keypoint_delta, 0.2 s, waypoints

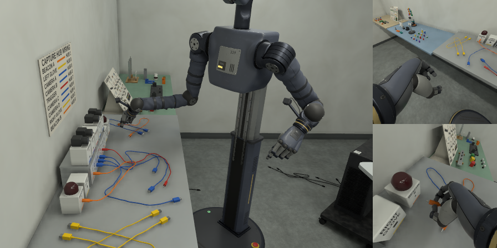R -352 722 1591, -43 90 -8, -15 2 99, 0, tips 17 35 106, 19 56 107, 6 40 64, -10 38 59, -20 38 54. L 345 535 987, -47 85 23, 44 0 90, 17, tips 15 -24 124, 15 -69 125, 6 -43 74, -10 -40 66, -22 -39 59. Base. Camera 776, 2 40 92, 100 -5 0

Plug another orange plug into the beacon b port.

R492519501483494510486493510t504522486i504479485m500500500r500500500l501500501 L500500500498501496502501504t500500500i500501500m500500500r500501499l500500500 B500500500
